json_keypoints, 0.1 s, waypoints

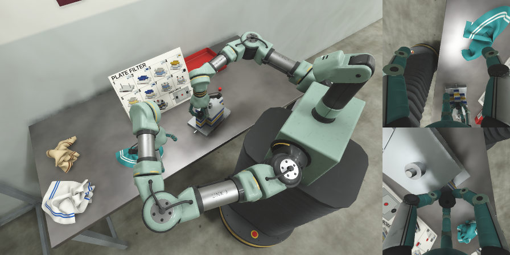R 476 57 125, 0 -2 -100, -28 96 -2, 25, tips 0 -19 146, 20 10 146, -17 11 146. L 448 361 210, 0 0 -100, 93 38 0, 142, tips 0 82 147, 71 -41 147, -71 -41 147. Base. Camera 83 549 913, 39 -41 -82, -77 -63 -5
{"right": {"points": [475.7, 58.5, 244.7, 482.0, 35.0, 125.0, 469.6, 78.2, 124.4], "thumb": [0.0, -19.1, 145.6], "index": [19.5, 10.2, 146.0], "middle": [-17.1, 10.8, 146.0]}, "left": {"points": [447.9, 361.6, 329.6, 523.0, 392.0, 209.6, 372.9, 330.7, 209.7], "thumb": [0.0, 82.0, 146.6], "index": [71.1, -41.1, 146.5], "middle": [-71.1, -41.0, 146.5]}, "base": [0.0, 0.0, 0.000]}

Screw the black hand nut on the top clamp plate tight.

{"right": {"points": [475.5, 59.5, 245.1, 479.3, 42.4, 125.4, 471.2, 72.5, 124.9], "thumb": [2.0, 8.9, 129.6], "index": [-20.5, -6.8, 115.0], "middle": [15.9, -9.1, 121.0]}, "left": {"points": [447.5, 362.7, 329.0, 522.6, 393.6, 209.1, 373.2, 330.6, 208.9]}, "base": [0.1, 0.1, 0.000]}
